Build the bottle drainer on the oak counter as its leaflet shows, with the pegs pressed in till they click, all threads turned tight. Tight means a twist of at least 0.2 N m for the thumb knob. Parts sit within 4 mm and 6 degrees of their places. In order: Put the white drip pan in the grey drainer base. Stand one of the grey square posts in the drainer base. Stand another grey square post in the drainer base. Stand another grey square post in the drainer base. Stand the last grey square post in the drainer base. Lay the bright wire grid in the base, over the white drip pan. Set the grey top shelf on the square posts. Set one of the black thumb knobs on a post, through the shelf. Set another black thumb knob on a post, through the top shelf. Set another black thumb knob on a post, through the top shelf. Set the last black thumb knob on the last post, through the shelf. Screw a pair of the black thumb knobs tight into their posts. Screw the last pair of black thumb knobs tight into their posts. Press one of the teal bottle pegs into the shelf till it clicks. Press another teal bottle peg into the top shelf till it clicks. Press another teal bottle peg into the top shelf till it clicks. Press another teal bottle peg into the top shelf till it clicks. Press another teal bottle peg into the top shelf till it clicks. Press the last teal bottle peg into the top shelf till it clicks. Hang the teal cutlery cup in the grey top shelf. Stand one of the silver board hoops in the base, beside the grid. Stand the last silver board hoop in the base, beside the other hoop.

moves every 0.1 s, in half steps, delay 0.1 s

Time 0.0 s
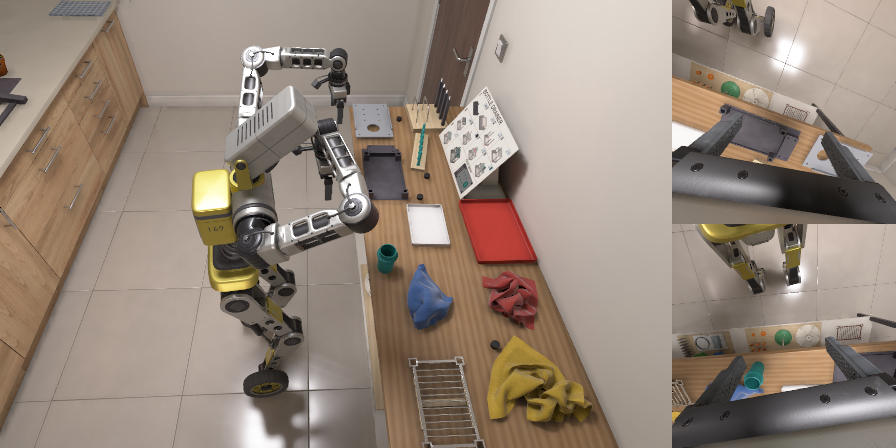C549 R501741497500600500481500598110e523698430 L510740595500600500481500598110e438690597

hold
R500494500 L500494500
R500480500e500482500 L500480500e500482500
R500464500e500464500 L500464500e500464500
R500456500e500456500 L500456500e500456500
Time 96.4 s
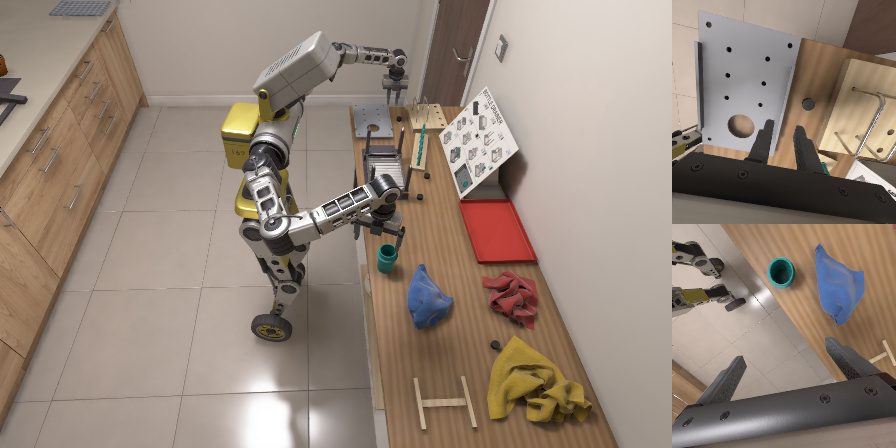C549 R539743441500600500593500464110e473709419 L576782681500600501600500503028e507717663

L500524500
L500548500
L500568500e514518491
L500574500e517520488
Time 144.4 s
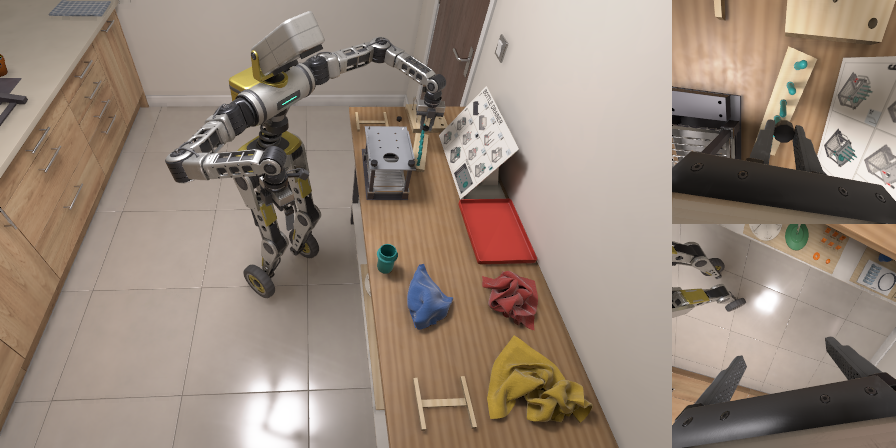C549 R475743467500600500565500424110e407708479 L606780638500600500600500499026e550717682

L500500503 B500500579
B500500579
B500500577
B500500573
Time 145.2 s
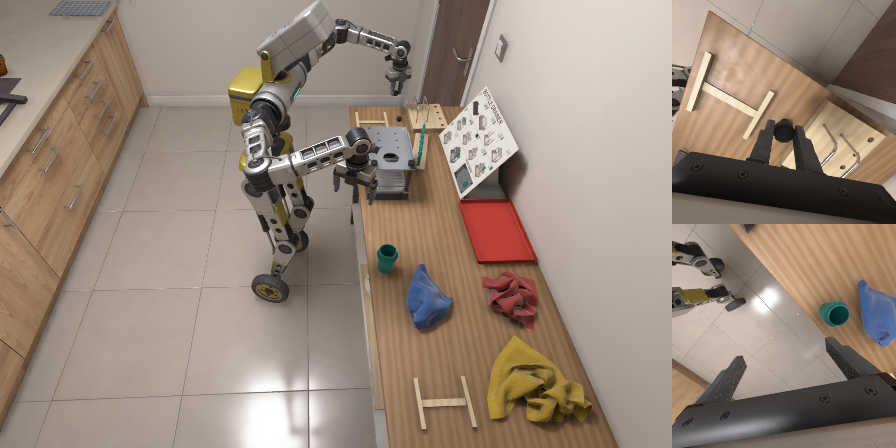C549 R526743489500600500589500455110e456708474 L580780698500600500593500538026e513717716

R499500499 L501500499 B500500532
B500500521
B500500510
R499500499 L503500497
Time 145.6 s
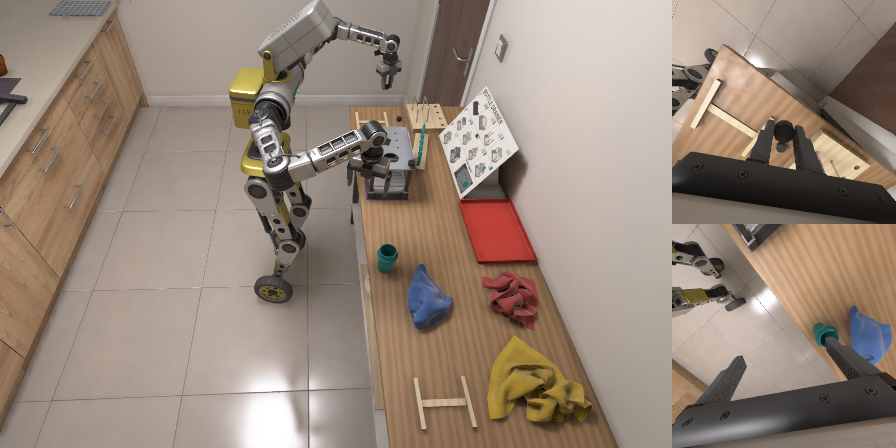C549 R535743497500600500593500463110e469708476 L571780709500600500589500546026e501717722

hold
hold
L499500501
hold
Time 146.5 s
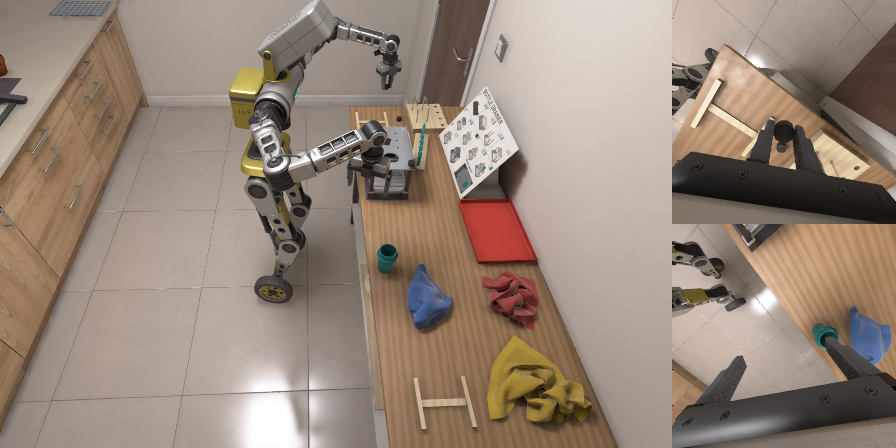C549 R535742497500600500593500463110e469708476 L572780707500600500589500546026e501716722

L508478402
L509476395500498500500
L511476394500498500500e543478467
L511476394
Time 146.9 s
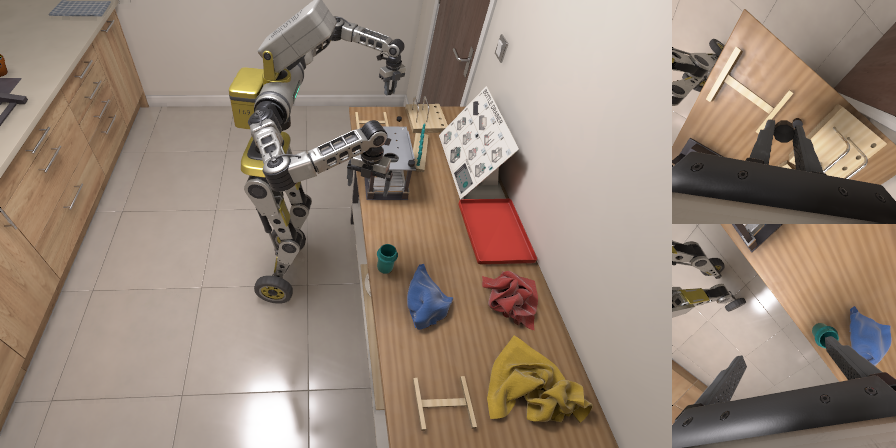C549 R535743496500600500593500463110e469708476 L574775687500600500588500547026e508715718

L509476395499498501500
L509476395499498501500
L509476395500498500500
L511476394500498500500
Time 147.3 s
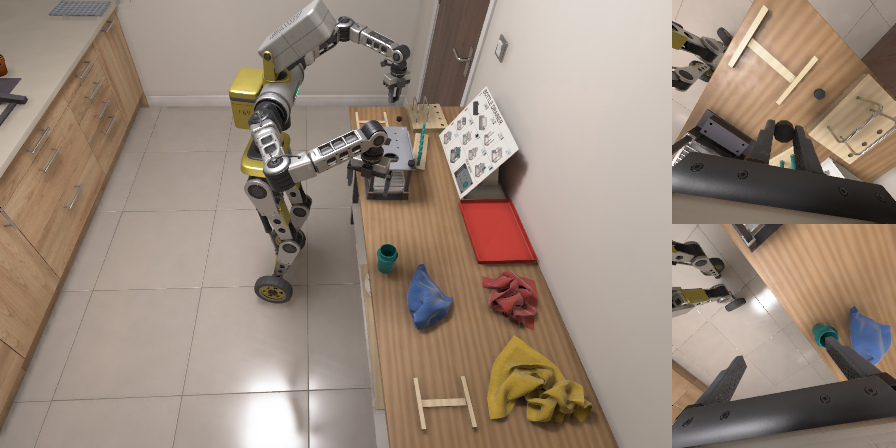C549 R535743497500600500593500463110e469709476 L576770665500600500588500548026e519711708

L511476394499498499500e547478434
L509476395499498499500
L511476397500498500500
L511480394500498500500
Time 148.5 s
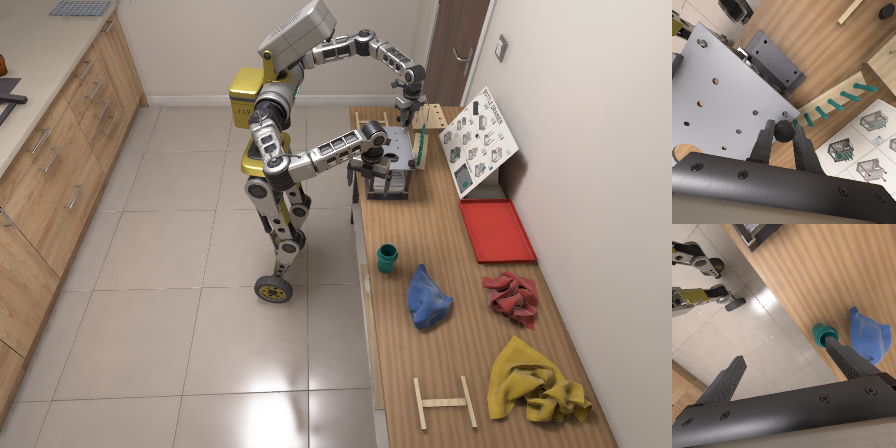C549 R535743496500600500593500463110e469708476 L581760608500600500586500552026e538704666

hold
hold
L497504503
L497506506
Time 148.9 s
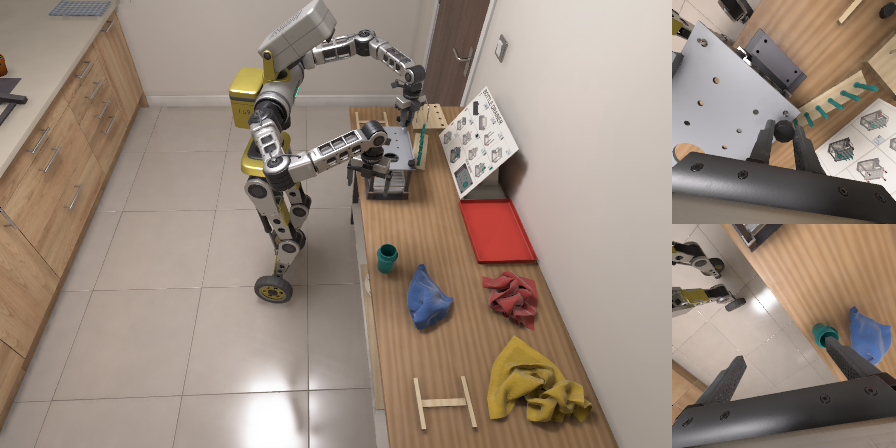C549 R535743496500600500593500463110e469708476 L581760608500600500586500551026e538704667

L496508507
L496506507
L496506507
L496508507
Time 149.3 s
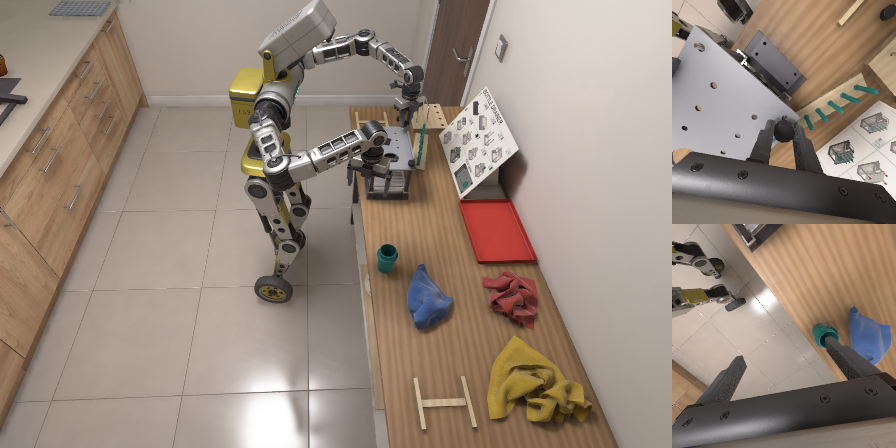C549 R535743496500600500593500463110e469708476 L580761610500600500586500551026e538705669

L497510506
L499508504
L500508503
L499510501
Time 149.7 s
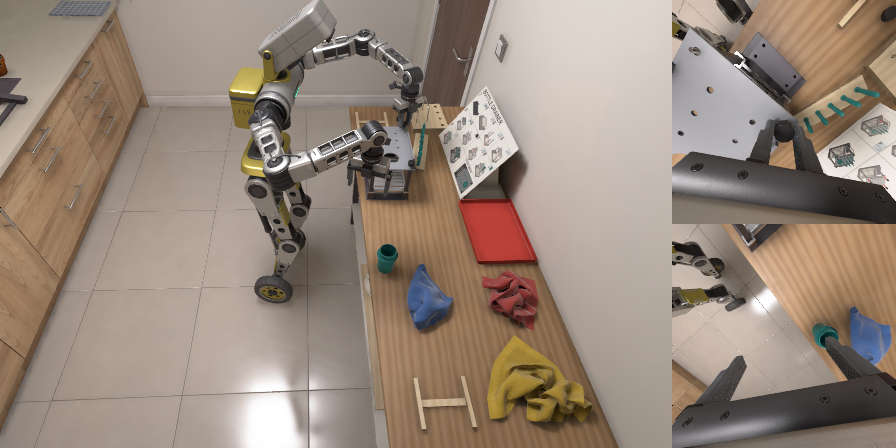C549 R535743496500600500593500463110e469708476 L580763611500600500586500551026e538706670

L500510500
L500510500
hold
hold
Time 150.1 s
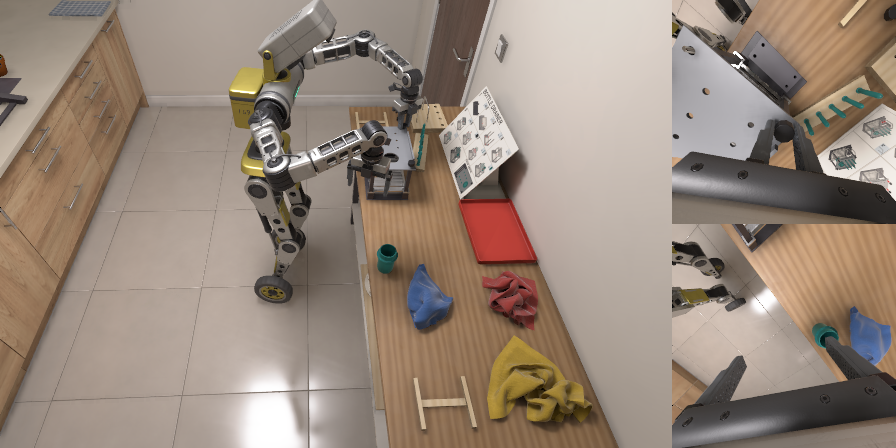C549 R535743496500600500593500463110e469708476 L580765611500600500586500551026e538707670

L500500500
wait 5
L500500500500544500500
L500500500500590500500
L500500500501610501500e500508500
L500500500500612500500
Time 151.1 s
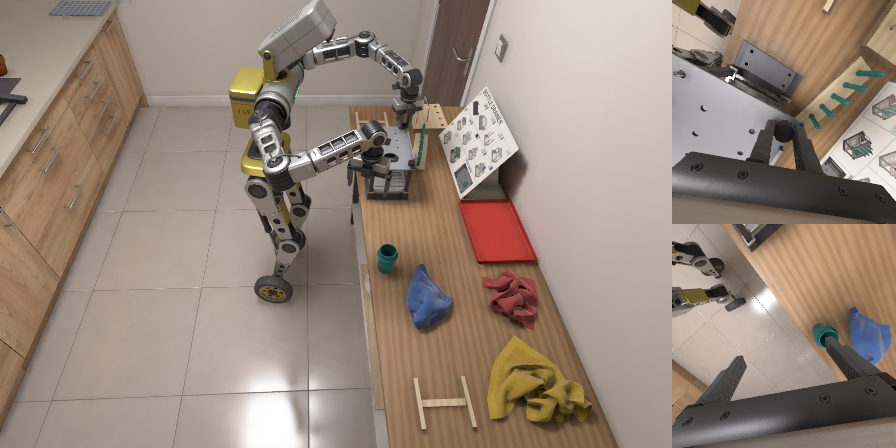C549 R535743496500600500593500463110e469708476 L580765611500600500598500522026e538708670

L500500500500612500500e500502500
L500500500500604500510
L500500500500566500508
L500500500500524500500
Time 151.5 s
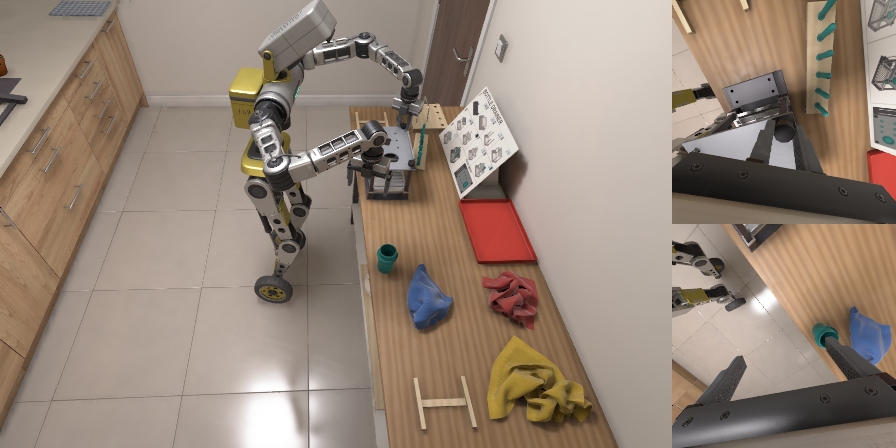C549 R535743496500600500593500463110e469708476 L580765611500600500579500439036e538709670

hold
hold
hold
L499478501
L500458506
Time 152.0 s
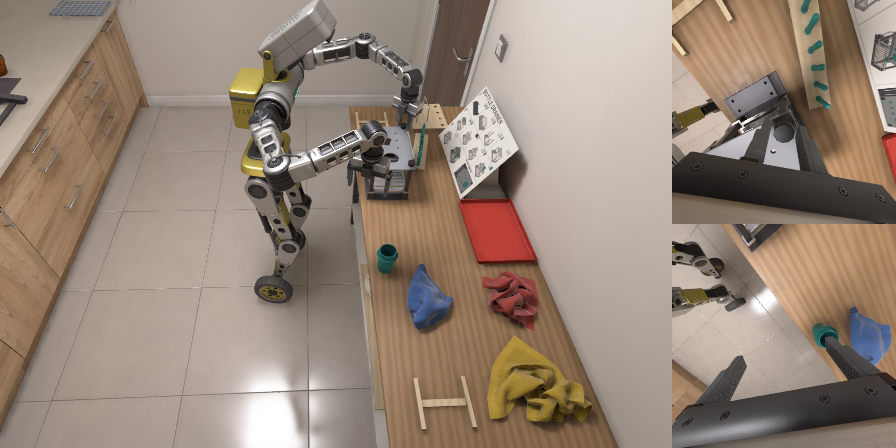C549 R535743496500600500593500463110e469708476 L580765611500600500577500436034e539709670

L505462527
L508482552500498500500
L510510579500496500500e485500558
L513532596500496500512
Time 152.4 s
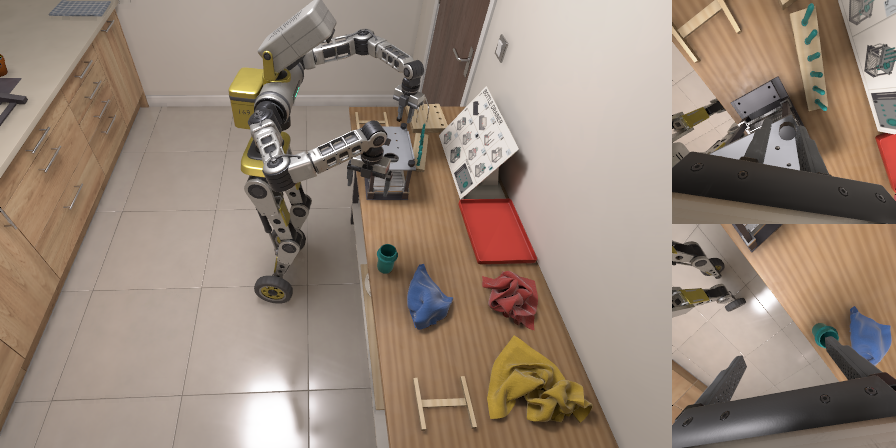C549 R535743496500600500593500463110e469708476 L580758616500600500577500436034e537707674

L513544602500496500500
L510550602
L512552600500496500500
L512554597e475524551
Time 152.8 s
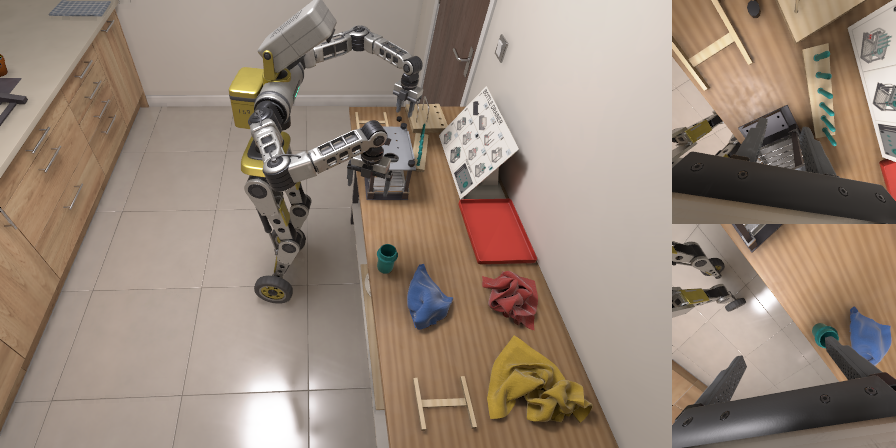C549 R535743496500600500593500463110e469708476 L583767637500600500579500439046e532711689

L513556596500496500500e474516544
L512556597500496500500
L513554599500496500500
L513554599501496499500
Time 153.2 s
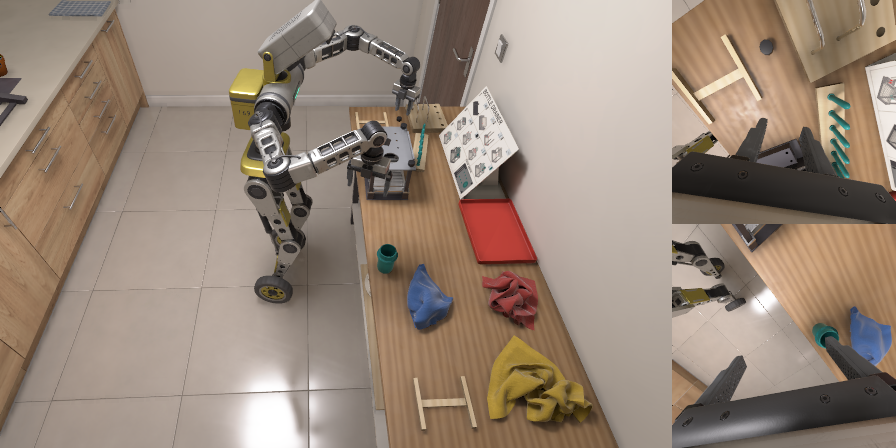C549 R535743496500600500593500463110e469709476 L586780661500600500581500441046e525717701

L512554595
L511550589500496500500
L508540572
L507530551e496504504
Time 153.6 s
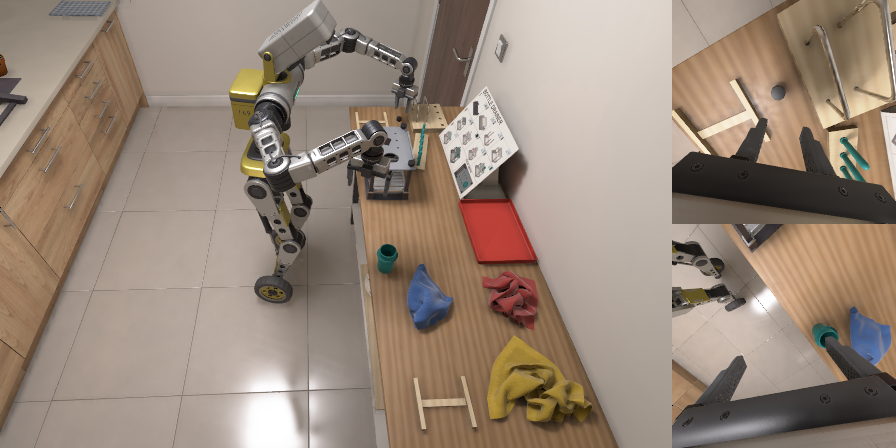C549 R535742497500600500593500463110e469709476 L588790679500600500582500443046e522722705

L503514525e499500501
L502504507
hold
hold
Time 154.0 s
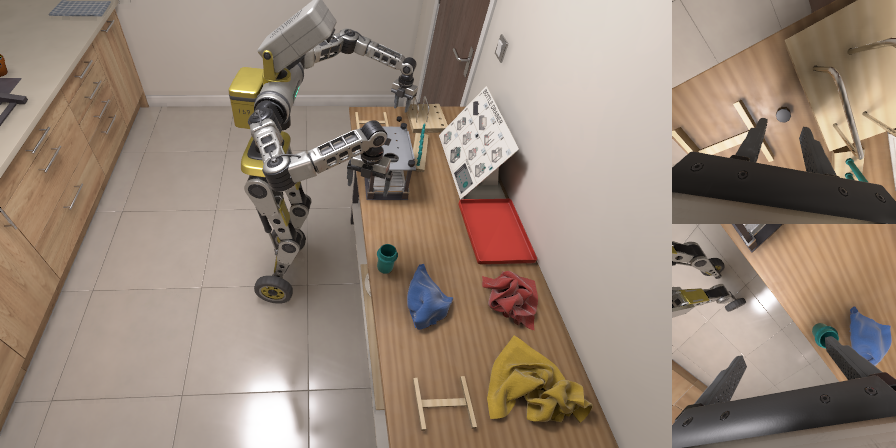C549 R535743496500600500593500463110e469708476 L589794686500600500583500443046e522723706

hold
hold
L497524500
L497548500
L497556500
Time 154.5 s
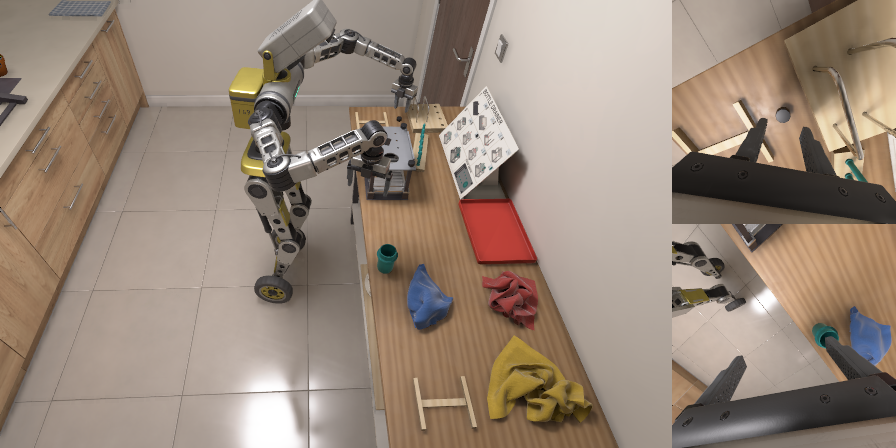C549 R535743496500600500593500463110e469708476 L589796686500600500583500444046e522723706

L500548500
L500542500
L500534500
L500520500
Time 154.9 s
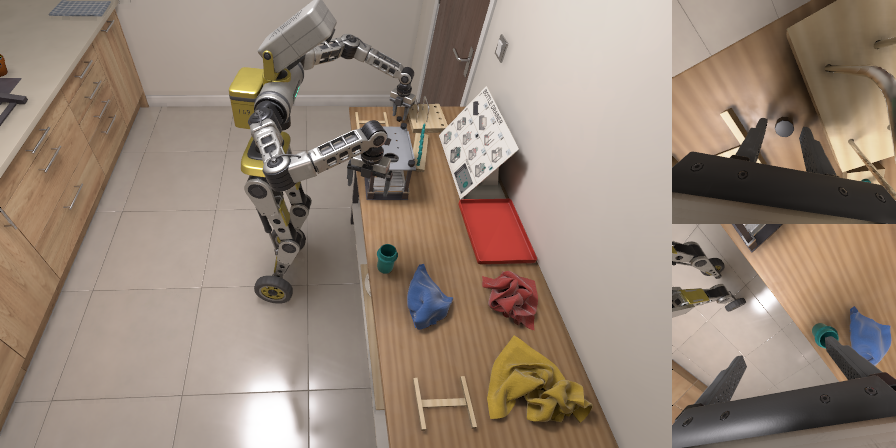C549 R535743496500600500593500463110e469708476 L589807686500600500583500443046e523728704

hold
hold
L500500500500500500460
L500500500500500500460
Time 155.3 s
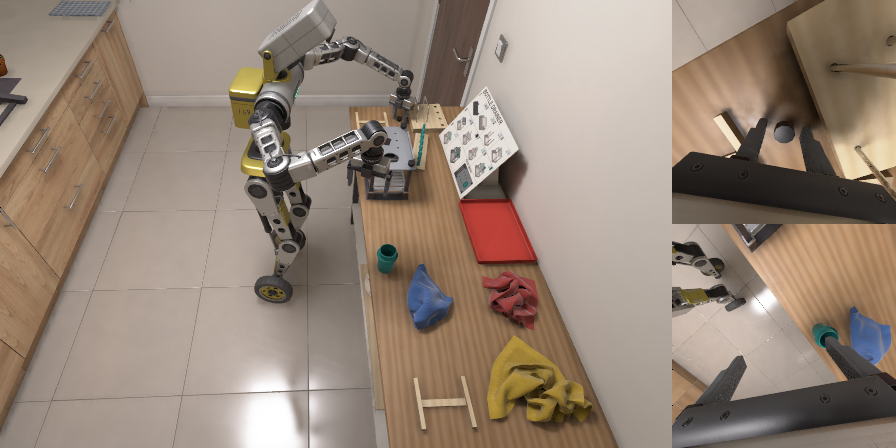C549 R535743496500600500593500463110e469708476 L589809686500600500583500444045e523729703

L500500500500500500468
hold
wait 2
L494474492
L488448478500498500500
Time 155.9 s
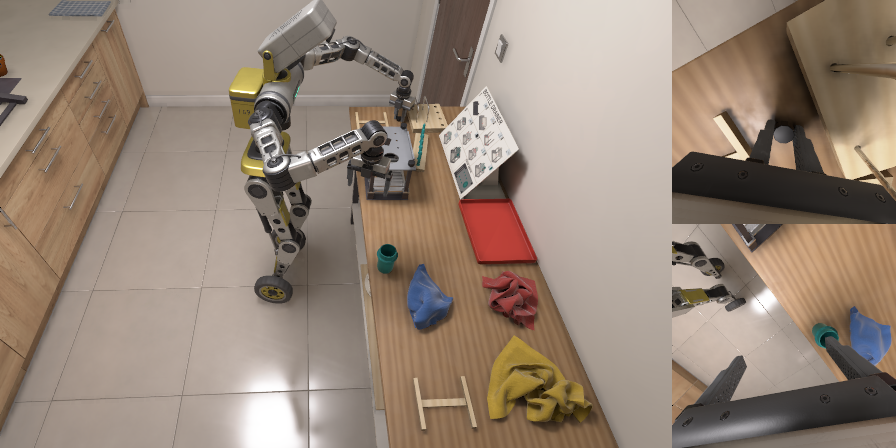C549 R535743496500600500593500463110e469708476 L589809686500600500583500444026e523729704

L475432457e492462517
L462432436501498501500
L455436423501496501500
L453442419
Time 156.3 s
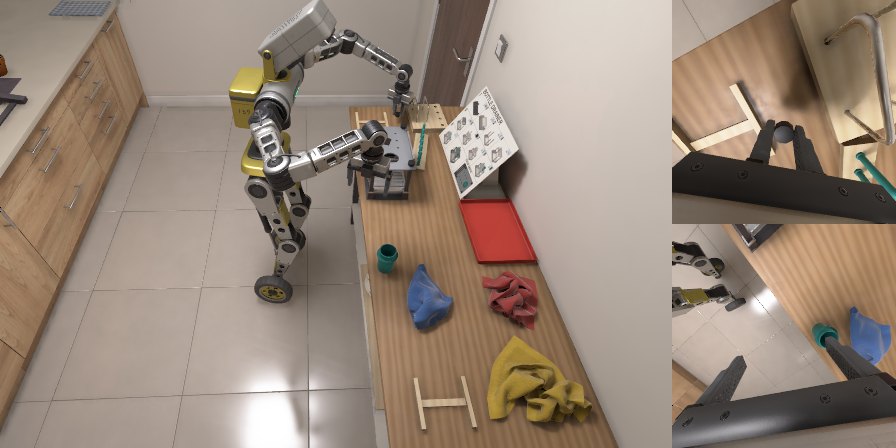C549 R535742497500600500593500463110e469708476 L584796677500600500583500445026e521723707

L452444417499498501500
L452446415499498501500
L450448413499496501500e514472483
L450450413e517474480
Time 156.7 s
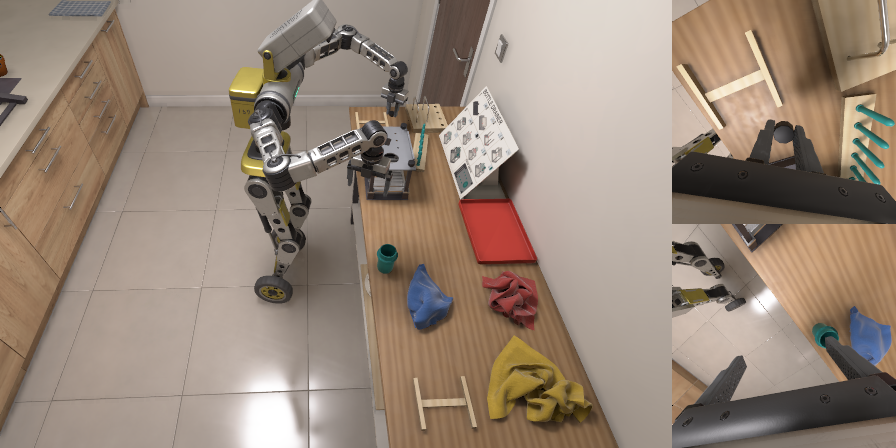C549 R535743497500600500593500463110e469708476 L573784659500600500584500446026e521718707

L450450413500498500500e522476471
L450452413500498500500
L450454413499496501500
L449454412499496501500
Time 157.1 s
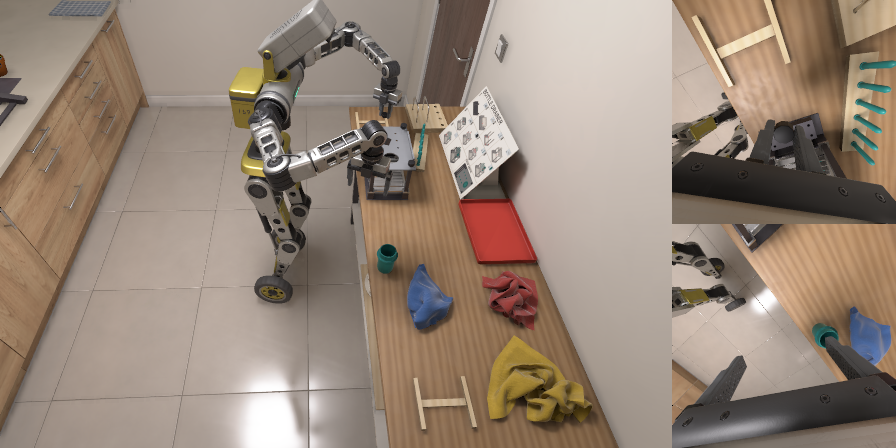C549 R535743497500600500593500463110e469708476 L561772638500600500586500449026e526712700

L449456412
L449456412500498500500e529470442
L452462415e526468439
L456468422500496500500e523474439
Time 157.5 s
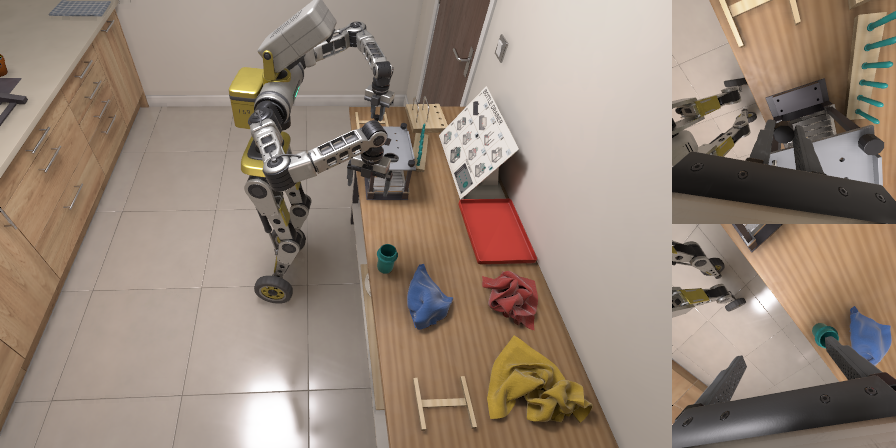C549 R535743497500600500593500463110e469708476 L552764622500600500587500450026e531707691

L466484440e518486450
L475498459e512496464
L487502479499500501500e505498483
hold
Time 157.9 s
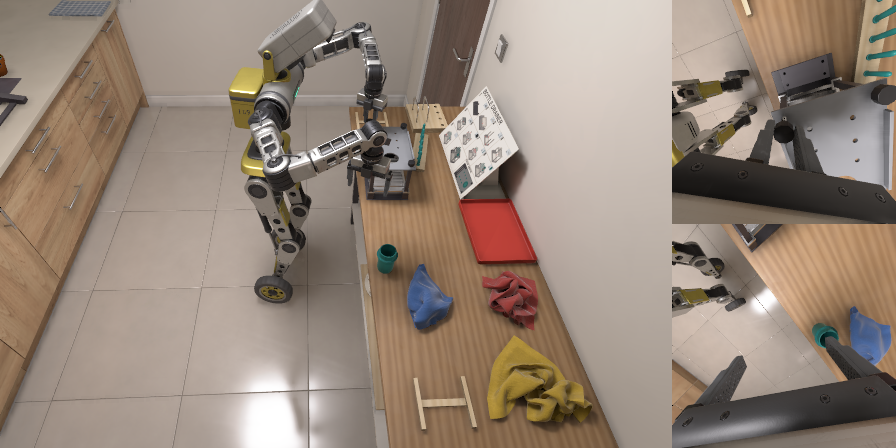C549 R535743496500600500593500463110e469708476 L543760608500600501588500452026e535704679

hold
hold
L501502501
L504504504
L504506507
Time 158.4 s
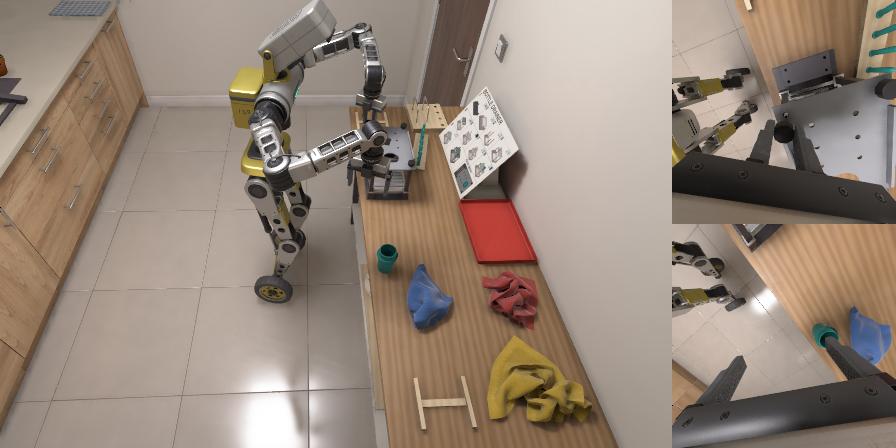C549 R535743496500600500593500463110e469708476 L544760608500600500588500452026e535704679

L504508507
L504508507
L504508507
L503508506
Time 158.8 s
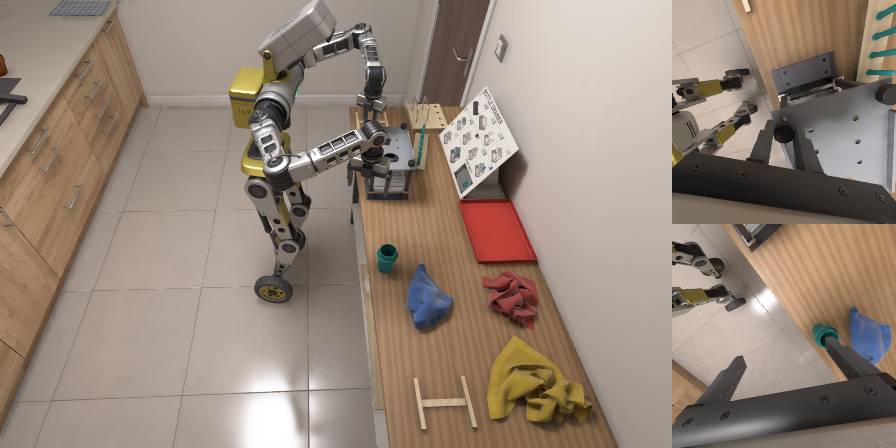C549 R535743496500600500593500463110e469708476 L545761609500600500588500452026e535705681

L501508504
L503510503
L501510501
L501510501
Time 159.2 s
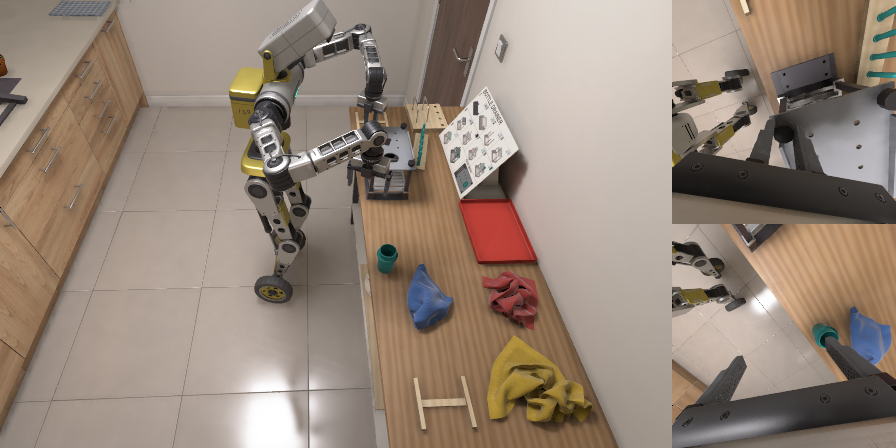C549 R535743496500600500593500463110e469708476 L545763610500600500588500452026e535706681

L500510500
L500508500
hold
hold
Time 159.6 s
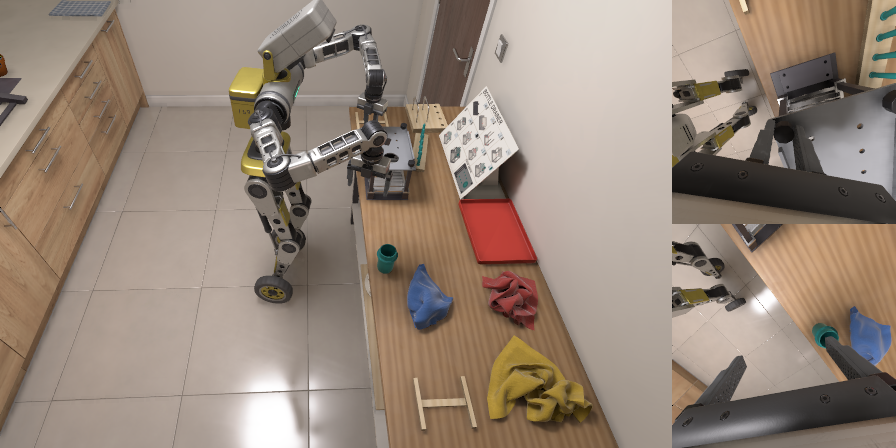C549 R535743496500600500593500463110e469708476 L545765610500600500588500452026e535707681

L500502500500546500500
L500502500500592500500
L500502500500610500500e501510501
L500502500500612500500
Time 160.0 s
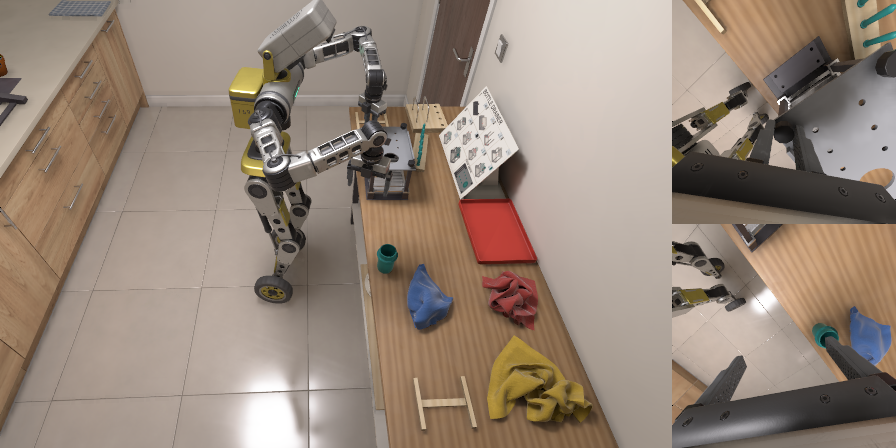C549 R535743496500600500593500463110e469708476 L545765610500600500560500420026e535708681

L500502500500612500500e501508499
L501502501500604500510
L501502501500566500507
L500502500500524500500
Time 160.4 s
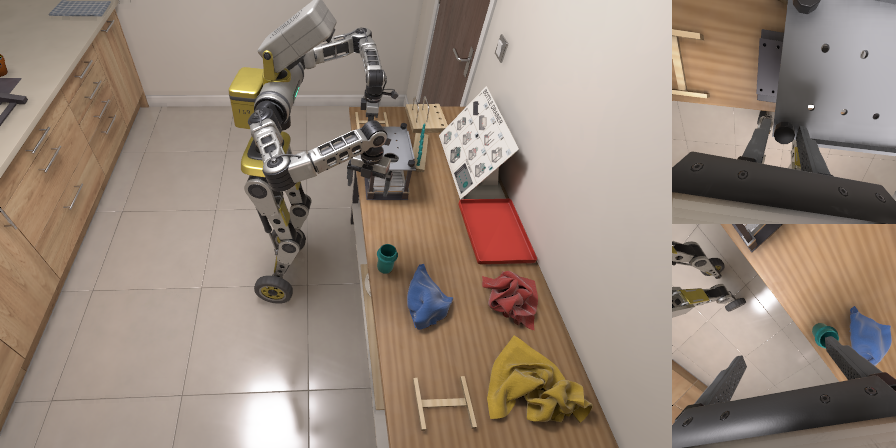C549 R535743496500600500593500463110e469708476 L545765610500600500485500401033e535710682

hold
L499500499500500500500
hold
hold
R517506522500500500460 L500498500500456500500e499492501
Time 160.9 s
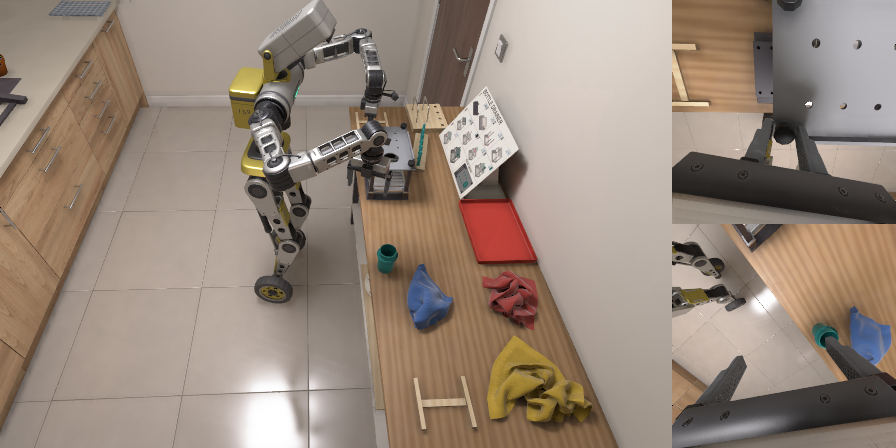C549 R535743496500600500593500463110e469708476 L545765610500600500483500401033e536710682

R538512547500494500460 L500498500500412500500
R558516570500460500460 L501500501500396500500e499488499
R566518581500422500468 L501502501500396500500
R569520586500404500500 L500500500500394500500
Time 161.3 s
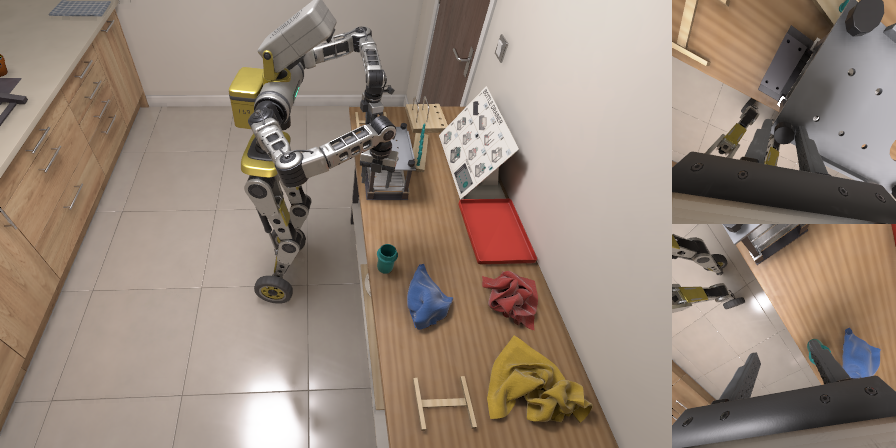C549 R544745508500600500598500482054e478707479 L545765610500600500542500409033e535708682

R571522588500402500500 L500500500500394500500e499490499
R571522588500400500500 L500500500500394500500
R571520588500400500500 L500500500500394500500
R571520588501402499500 L500500500500394500500e499488496
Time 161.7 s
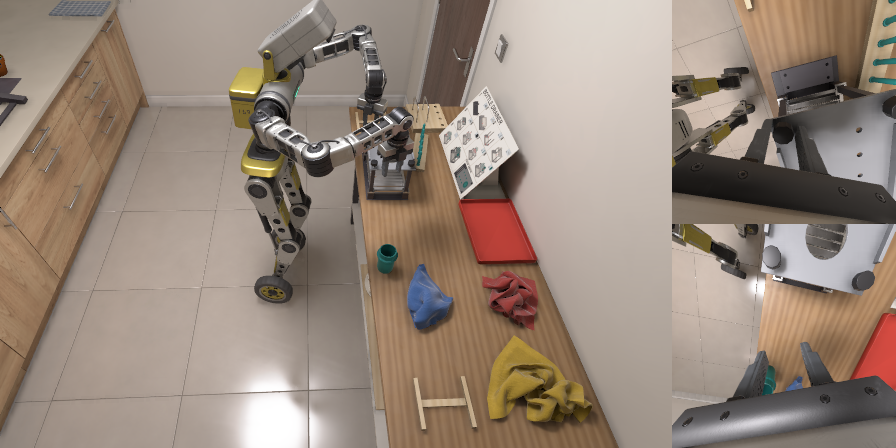C549 R559750526499600500585501553046e496707490 L545765610500600500594500465033e535707681

R569522586501402499500 L500500500500394500500
R568520585500400500500 L500500500500394500500
R565518579500400500500 L500500500500394500500e497488500
R553514566500402497500 L500500500500394500500
